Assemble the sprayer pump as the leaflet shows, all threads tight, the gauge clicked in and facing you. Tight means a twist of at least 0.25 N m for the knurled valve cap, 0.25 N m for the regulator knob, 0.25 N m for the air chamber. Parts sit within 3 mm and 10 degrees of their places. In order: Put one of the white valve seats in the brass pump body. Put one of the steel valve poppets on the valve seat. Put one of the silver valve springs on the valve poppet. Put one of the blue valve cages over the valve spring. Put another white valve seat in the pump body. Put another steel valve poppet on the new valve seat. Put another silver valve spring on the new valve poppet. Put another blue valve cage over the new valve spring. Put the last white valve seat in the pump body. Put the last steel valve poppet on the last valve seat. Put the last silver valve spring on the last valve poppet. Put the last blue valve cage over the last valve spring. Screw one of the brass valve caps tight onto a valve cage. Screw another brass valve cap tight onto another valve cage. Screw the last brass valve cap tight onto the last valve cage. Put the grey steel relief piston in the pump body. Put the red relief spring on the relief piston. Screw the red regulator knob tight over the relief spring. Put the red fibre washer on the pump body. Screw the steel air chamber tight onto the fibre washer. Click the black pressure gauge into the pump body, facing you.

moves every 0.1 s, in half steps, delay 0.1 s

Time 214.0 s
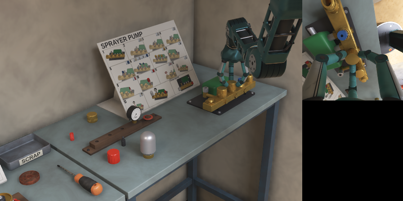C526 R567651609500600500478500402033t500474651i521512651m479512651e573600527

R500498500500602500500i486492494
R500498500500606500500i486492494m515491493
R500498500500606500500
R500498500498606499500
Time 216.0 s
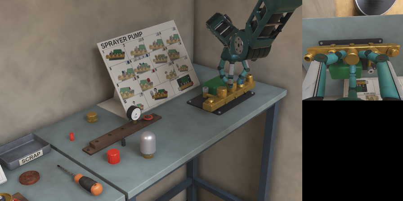C526 R567650609500600499409500459037t500472652i522513652m476514652e567593538

R498500499502394501500m501500499
R500500500502394501500t500501501i499500501m502499500
R500500500502394501500t500501500i499499500
R500500500502402501500t500506498i492495497m509495497
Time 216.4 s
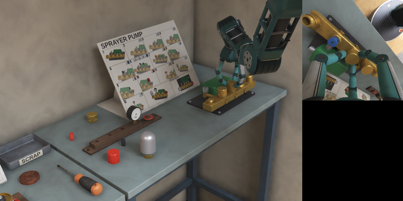C526 R567650609500600499466499406036t500472652i522513652m477513652e572599528

R500500500503440500500t500512495i485492493m515491493
R500500500502488501500t500513495i484491492m516491492
R500500500502542501500
R500500500500582500500
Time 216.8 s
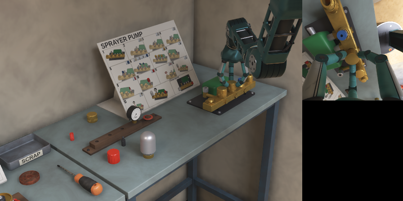C526 R567651609500600500478500402032t500474652i520512651m479512651e573600527

R500498500500600500500
R500498500500606500500i486492493
R500500500500606500500
R500500500500606500500
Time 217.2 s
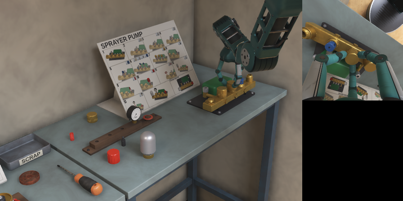C526 R566651609499600500416500445032t500474652i520512651m479512651e568595535

R502498501498606499500
R502498501498606499500t500509497i490494496m511493495
R500500500500606500500t500503499i496498499m504498499
R501498498500590500500t500499500i501500500m499500500
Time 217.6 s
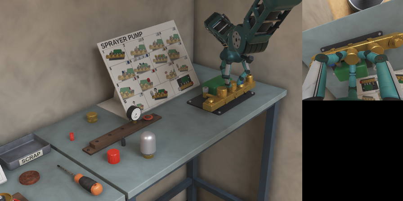C526 R566651609500600501403500523033t500474652i521512651m479512651e564585549

R501498498497516500500t500499500
R501500498499438502500t500498500i501501500m499501500
R501500498500402500500
R501500498501394498500
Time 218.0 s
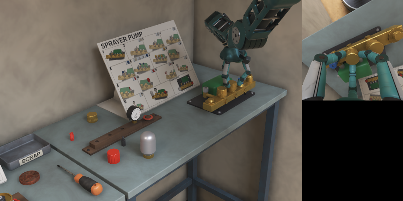C526 R567651609500600500400500498037t500472652i523513652m477513652e565588545

R498500499500394500500t500501500i500500499
R500500500502394501500m501500499
R502500501502394501500
R500500500503394500500i500500502m501499501
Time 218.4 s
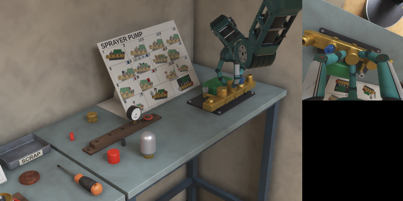C526 R567651609500600499432499427037t500472652i522513651m477513652e569597532

R500500500502394501500t500504501i499499502m498501501
R500498500502402501500
R499498502502440501500t500502499i497498498m504498498
R498500499502486501500t500507496i491495495m511494495
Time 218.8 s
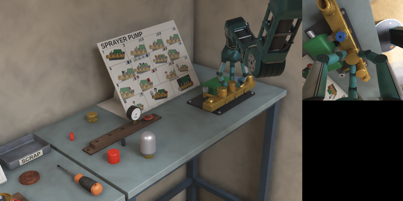C526 R567650609501600500491500400036t500474653i522513653m476514652e573600527

R498502499502540501500t500512494i485491492m517490492
R498500499500584500500t500511496i488493495m513492495
R498498499500602500500t500509497i491495496m510494496
R499500502500606500500t500510496i490494495m512493495
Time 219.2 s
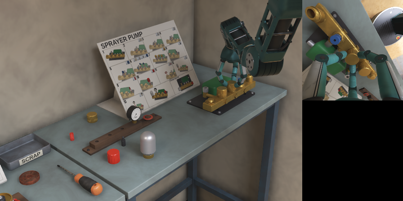C526 R567651609500600500444500417033t500474652i520512651m479512651e570598530

R499500502500606500500t500512495i488492494m514492494
R500498500500606500500i487492493m515491493
R500498500498606499500i487492493
R499500502498606499500i487492494
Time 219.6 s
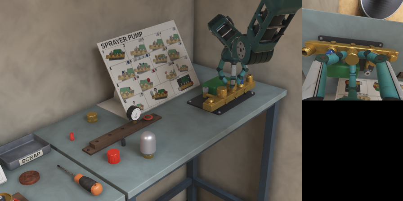C526 R567651609499600501402499482032t500475652i520512651m479512651e566591541

R500498500498606499500
R502498501498598499500
R503498500498560499500
R501498498500522500500
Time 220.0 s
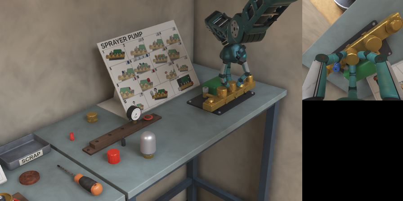C526 R566651609501600500411500546032t500475651i520512651m479512651e564580554

Ri487491494m515490493
Ri487491494m515490493
Rt500507498i493494497m509494496
Rt500502499i497498499m503498499
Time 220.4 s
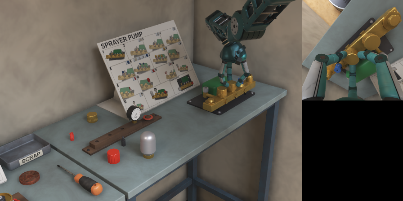C526 R566651609500600500412500548032t500474652i520512651m478512651e565580554

R501498498500492500500t500499500i501500500m499500500
R501500498500454500500t500499500
R501500498500414500500t500498500i501501500m499501500
R501500498500398500500
